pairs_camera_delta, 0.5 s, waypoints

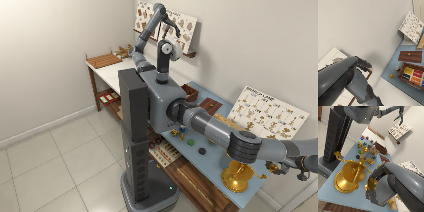R 546 304 861, -7 75 65, -41 -62 67, 11, tips 16 33 121, 25 63 124, 6 58 122, -14 43 56. L 95 -551 1420, -4 77 63, -97 12 -21, 96, tips 17 13 122, 29 -106 123, 6 -107 125, -18 -107 121. Base. Camera 966, 5 -77 -63

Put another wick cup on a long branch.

R: position x=-28 y=+19 z=-5 rotation rx=+5.9 ry=+0.5 rz=-0.1 grip=-11 thumb thumb_x=+3 thumb_y=+21 thumb_z=-7 index index_x=-1 index_y=-17 index_z=-5 middle middle_x=+0 middle_y=-7 middle_z=-3 ring ring_x=+0 ring_y=+0 ring_z=+0 | L: position x=+0 y=+0 z=+0 rotation rx=+0.0 ry=-0.1 rz=+0.1 thumb thumb_x=+0 thumb_y=+0 thumb_z=+0 | base forward=+0 left=+0 turn_left=+0.0
